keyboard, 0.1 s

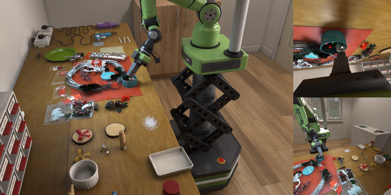R -97 637 1151, -57 75 -32, 49 0 -87, 0. Camera 708, -1 56 83, 100 2 0

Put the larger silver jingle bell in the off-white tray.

> r9
